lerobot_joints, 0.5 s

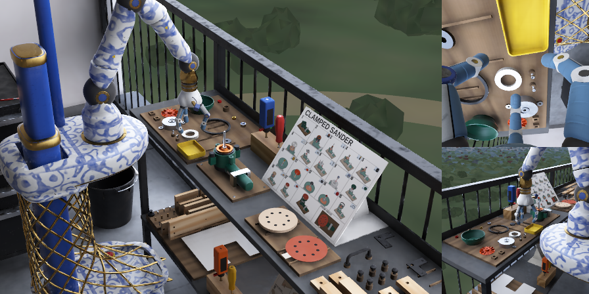R joints 10 17 5 133 -4 31 -143, 384 -35 95, 0 -1 -100, -77 64 0, 81, tips 0 -49 147, 42 24 147, -42 25 147. Torso joints 514. Base. Camera -596 -2048 1298, 42 76 -50, 88 -48 0
{"j1.pos": 10.2, "j2.pos": 16.6, "j3.pos": 4.8, "j4.pos": 132.9, "j5.pos": -3.6, "j6.pos": 30.8, "j7.pos": -142.7, "grip.pos": 57, "thumb_x.pos": 0.0, "thumb_y.pos": -48.6, "thumb_z.pos": 146.6, "index_x.pos": 41.7, "index_y.pos": 24.0, "index_z.pos": 146.9, "middle_x.pos": -41.5, "middle_y.pos": 24.7, "middle_z.pos": 146.7, "t1.pos": 513.8, "forward.pos": 0.0, "left.pos": 0.0, "turn_left.pos": 0.0}

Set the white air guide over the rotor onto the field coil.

{"j1.pos": 2.9, "j2.pos": 24.2, "j3.pos": 8.0, "j4.pos": 128.7, "j5.pos": -6.9, "j6.pos": 27.5, "j7.pos": -139.2, "grip.pos": 56, "thumb_x.pos": 0.0, "thumb_y.pos": -48.0, "thumb_z.pos": 146.6, "index_x.pos": 40.7, "index_y.pos": 24.0, "index_z.pos": 146.9, "middle_x.pos": -41.0, "middle_y.pos": 23.7, "middle_z.pos": 146.7, "t1.pos": 513.8, "forward.pos": -0.1, "left.pos": 0.2, "turn_left.pos": 0.0}
